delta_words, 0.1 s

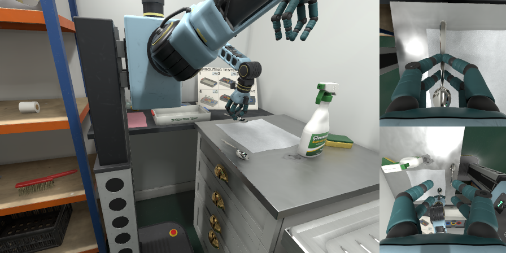R 280 -47 572, 0 100 0, -94 0 -34, 33, tips 19 -25 131, 19 25 131, -19 25 131, -19 -25 131. L 216 277 827, -11 95 28, 94 1 33, 0, tips 19 5 130, 19 -6 130, -19 -5 129, -19 4 129. Base. Camera 1254, 1 38 93, 100 -3 0

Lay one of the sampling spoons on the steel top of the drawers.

R left 1 open 1t500500500i500501501m500501501r500500501 L right 70 down 9 near 12 tipaway 1 tipright 1 open 1t500493497i500511495m500509496r500492496 B500500500
